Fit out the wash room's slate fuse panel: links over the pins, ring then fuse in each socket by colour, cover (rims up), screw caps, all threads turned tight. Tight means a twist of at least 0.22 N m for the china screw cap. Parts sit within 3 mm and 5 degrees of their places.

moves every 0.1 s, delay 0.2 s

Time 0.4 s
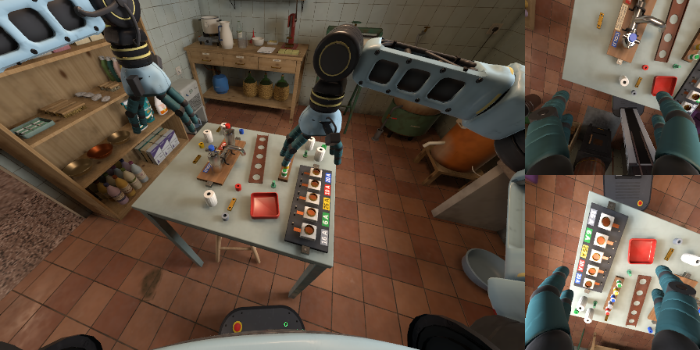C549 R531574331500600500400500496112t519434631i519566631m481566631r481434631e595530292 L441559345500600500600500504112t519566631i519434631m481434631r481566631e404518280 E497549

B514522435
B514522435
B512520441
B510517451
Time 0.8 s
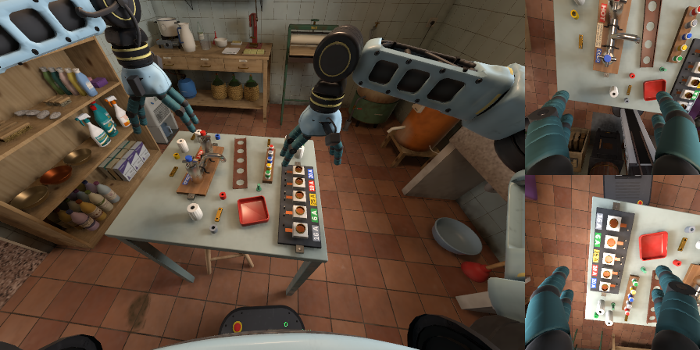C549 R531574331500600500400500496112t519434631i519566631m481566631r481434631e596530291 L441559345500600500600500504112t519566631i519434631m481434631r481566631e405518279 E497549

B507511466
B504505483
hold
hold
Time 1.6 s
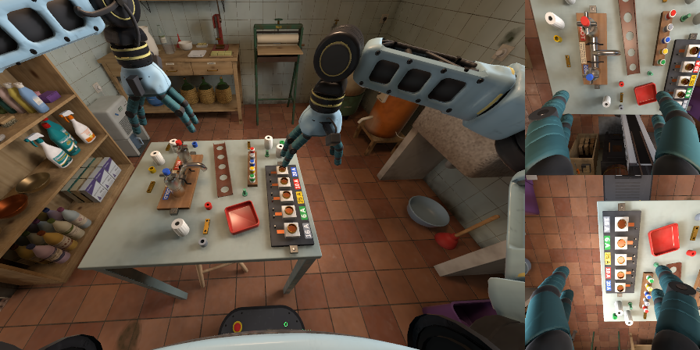C549 R531574331500600500400500496112t519434631i519566631m481566631r481434631e596530291 L441559345500600500600500504112t519566631i519434631m481434631r481566631e404518279 E497549

R504499497500501500500 L503512493500503500500t500488500i500512500m500512500r500488500
R509499496500502500500 L505524487500506500500t500489500i500512500m500512500r500488500
R513499494500503500500 L507536483500509500500t500489500i500511500m500511500r500489500
R518500493500504500500 L509548478500511500500t500489500i500511500m500511500r500489500
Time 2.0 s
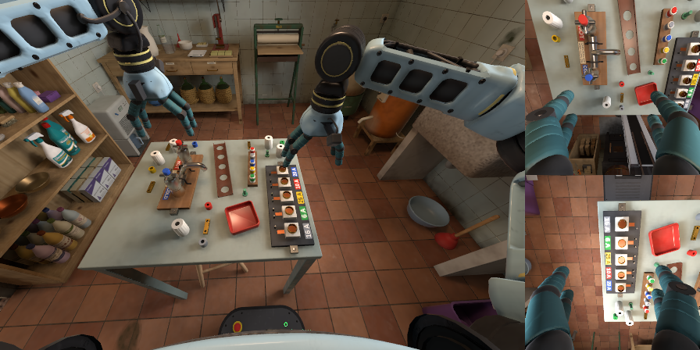C549 R533574330500600500400500497112t519434631i519566631m481566631r481434631e597530290 L442563343500600500600500501094t519555631i519444631m481444631r481556631e402519278 E497549

R522500493500505500500 L511555475500513500500t500489500i500511500m500511500r500489500
R526500491500506500500 L512560473500514500500t500489500i500511500m500511500r500489500e486519497
R529499490500507500500 L513561473500514499500t500489500i500511500m500511500r500489500e489518498
R532499489500508500500 L512561472500514499500t500489500i500511500m500511500r500489500e491517499
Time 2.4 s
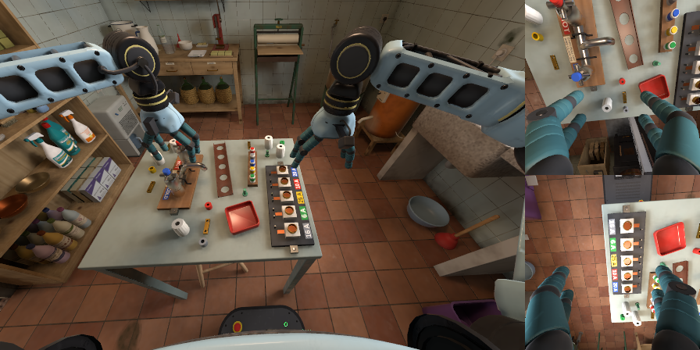C549 R540574328500600500400500502112t519434631i519566631m481566631r481434631e603532286 L445582336499600500599501486069t519542631i519457631m481457631r481543631e396526276 E497549

R535499489500509500500 L512561472500514499500t500488500i500511500m500511500r500489500
R536500488500509499500 L512561473500515500500t500488500i500512500m500512500r500488500
R536500488500509499500 L512560473500514500500t500488500i500512500m500512500r500488500
R536500488499508499500 L511555475500513500500t500494499i500512499m500512499r500488499
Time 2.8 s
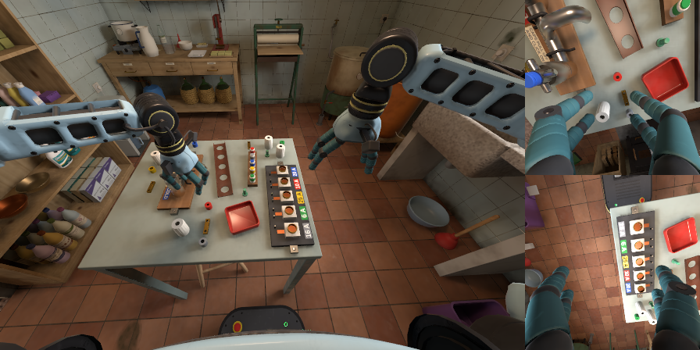C549 R551574325499600500401499513112t519434631i519566631m481566631r481434631e611534279 L449604326500600500595501469041t519527632i519469632m481469632r481531632e394532277 E497549

R536500488499508500500 L509548478500511499500t500496499i500506499m500506499r500494499
R534499488500508500500 L507536483500509499500t500497499i500504499m500504499r500496499
R532499488500508500500 L504525488500506499500t500490497i500513496m500513496r500488496
R529499490500507499500 L502513493t500498500i500505499m500505499r500495499
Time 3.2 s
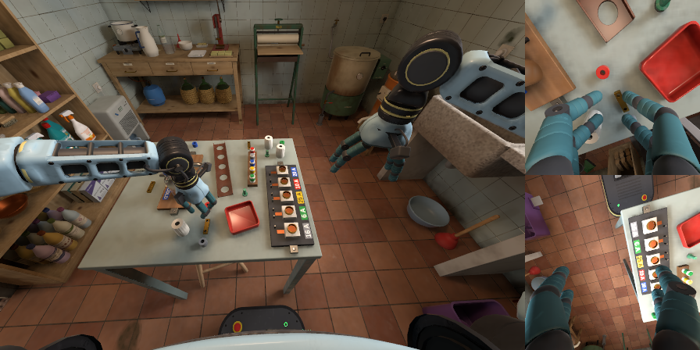C549 R566574321499600500403499524112t519434631i519566631m481566631r481434631e618537270 L453623318500600500589500455022t519519630i519480631m481480631r481520631e394539279 E497549

R525500491499506499500 Lt500492497i500515495m500515495r500485495
R521500493499505499500 Lt500505502i500495502m500495502r500504502
R517500494500505500500
R512499495 Lt500506502
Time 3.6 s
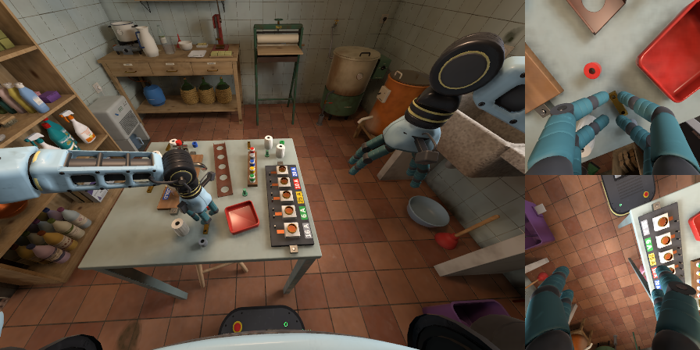C549 R574574318500600500405500530112t519434631i519566631m481566631r481434631e622540263 L453625317500600500589500453007t519513629i519490628m481490628r481510628e394540280 E497549

R508499496
R504499497500501499500
hold
hold
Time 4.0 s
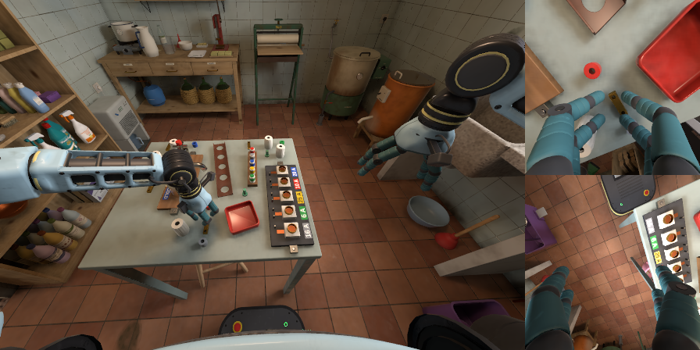C549 R577574317500600500406500533112t519434631i519566631m481566631r481434631e623541260 L453625318500600500589500454021t519519631i519482631m481482631r481518631e394540280 E497549

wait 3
R499499498 L499499498
hold
R499499498
hold
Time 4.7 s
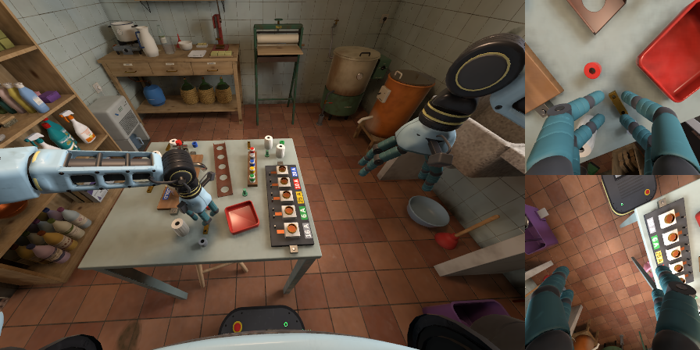C549 R577574317500600500406500533112t519434631i519566631m481566631r481434631e623541260 L453625317500600500589500454021t519519631i519481631m481481631r481518631e394540279 E497549

hold
Lt500497501i500500501m500500501r500500501
Lt500483501i500503503m500503503r500496502
Lt500465497i500501507m500501507r500500507
Lt500456489i500507507m500507507r500494507
Lt500463486i500507505m500507505r500494505
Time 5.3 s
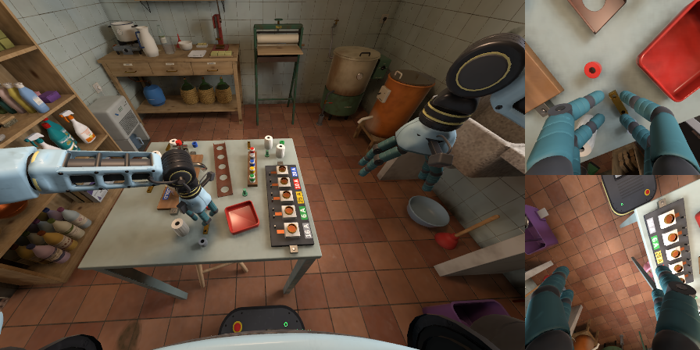C549 R577574317500600500406500533112t519434631i519566631m481566631r481434631e623541260 L453625317500600500589500454011t519509633i519482633m481482633r481517633e394540279 E497549

Li500509502r500494502
Lt500480486i500511500m500504500r500496501
Lt499489491i500508500r500497500
Lt496495495i500522494m500507494r500492494
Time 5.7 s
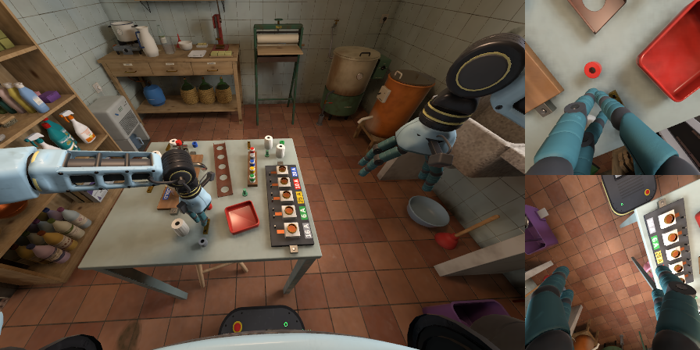C549 R577574317500600500406500533112t519434631i519566631m481566631r481434631e623541260 L453625317500600500589500454000t519481629i519471641m481488639r481512639e394540279 E497549

Lt489508500i500519484m500501484r500497484
Lt485518503i500516470m500498472r500502472
Lt487515501i500513468m500495472r500506472
Lt494511501i500505479
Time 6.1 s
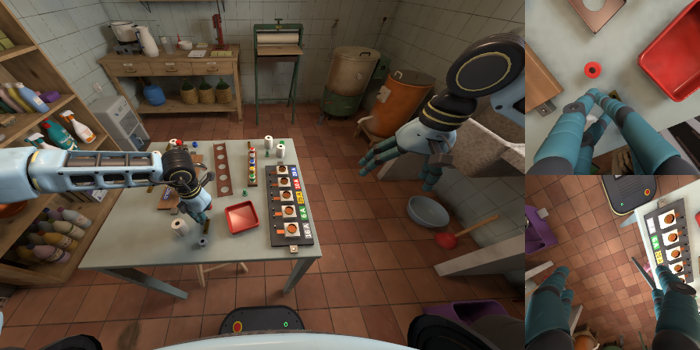C549 R577574317500600500406500533112t519434631i519566631m481566631r481434631e623541260 L453625317500600500589500454000t511486630i519478636m481492631r481507631e394540279 E497549

Lt497505500i500501488r500504490
Lt499501500i500497495m500498495r500502495
Li500498497m500499498r500501498
L500502499i500499498
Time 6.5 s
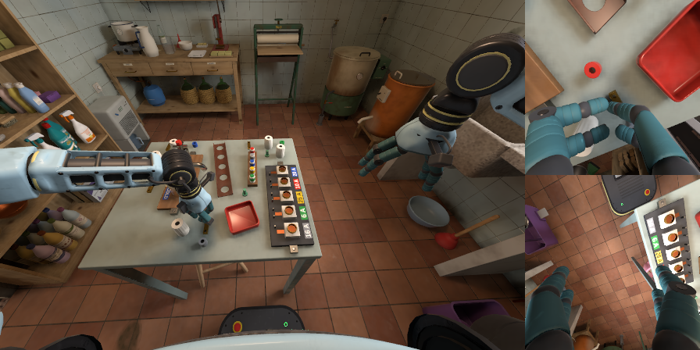C549 R577574317500600500406500533112t519434631i519566631m481566631r481434631e623541260 L453625317500600500589500454000t502500631i519488609m481488607r481512607e394540279 E497549

L501507498
L501512498i500501499e505502505
L501516498500501500500t499499501i500501499
L500515498
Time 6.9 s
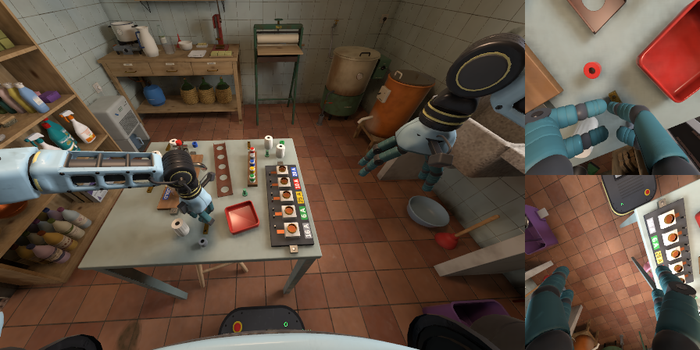C549 R577574317500600500406500533112t519434631i519566631m481566631r481434631e623541260 L454626317500600500589500454000t502500631i519486606m481488606r481513606e394541280 E497549

L500512498t499500501
L500507500
L501503502
L502502505
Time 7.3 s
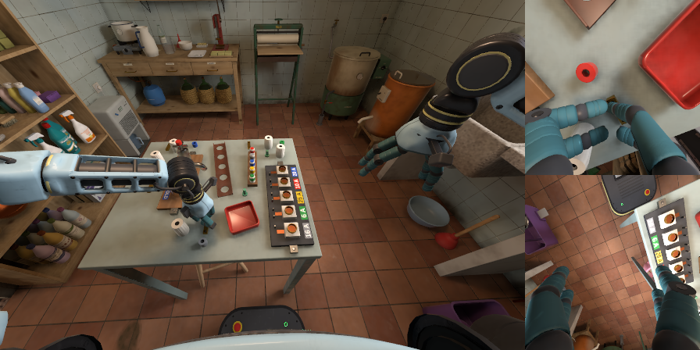C549 R577573317500600500406500533112t519434631i519566631m481566631r481434631e623541260 L454631317500600500588500453000t501498632i519487606m481488606r481513606e395542281 E497549

L504502508
L505502510
L505502509t501503501
L503500507
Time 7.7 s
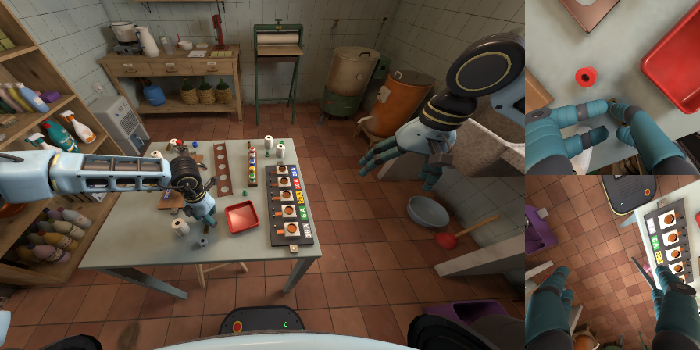C549 R577573317500600500406500533112t519434631i519566631m481566631r481434631e623541261 L455631320500600500588500453000t501497632i519487606m481488606r481513606e397542284 E497549

L501496503
R499499499 L500490501t500505501
L500484499t500504501
L500482499t500501500
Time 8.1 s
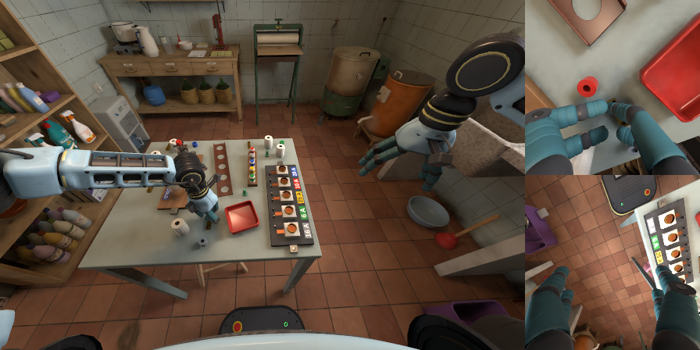C549 R577574317500600500406500533112t519434631i519566631m481566631r481434631e623541260 L456631321500600500588500453000t502499632i519487606m481488606r481513606e398542284 E497549

L500484499t500499500
L500489499t500498500
hold
L499498499
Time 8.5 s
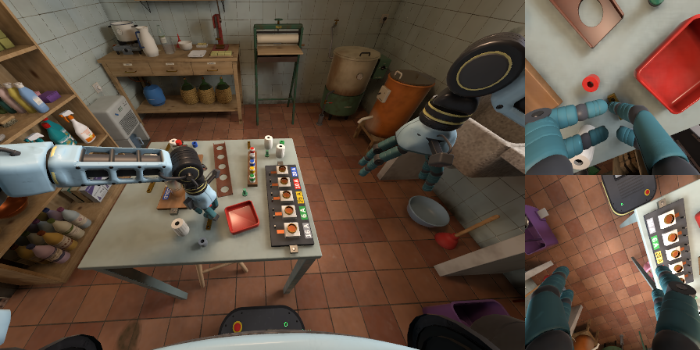C549 R577573317500600500406500533112t519434631i519566631m481566631r481434631e623541260 L456625321500600500588500453000t501501632i519487606m481488606r481513606e397540283 E497549

L499499499
hold
hold
Lt501503501i500499503m500498503r500502503
Lt505519505i500489515m500488515r500512515
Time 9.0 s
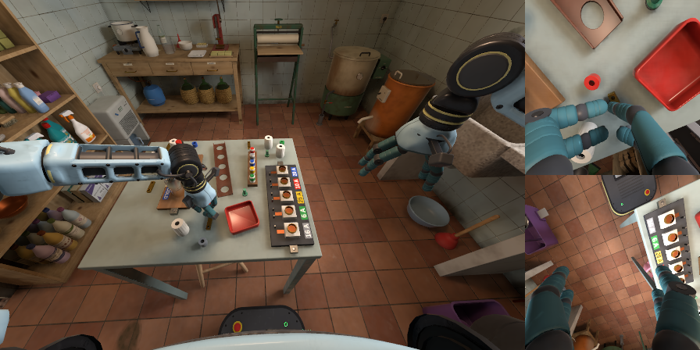C549 R577573317500600500406500533112t519434631i519566631m481566631r481434631e623541260 L456624321500600500588500453000t501500633i519487606m481488606r481513606e397540282 E497549

Lt510541505i500469525m500468525r500532525
Lt513555499i500457522m500457522r500543522
Lt510545495i500462512m500462512r500538512
Lt506528492i500475502m500475502r500525502
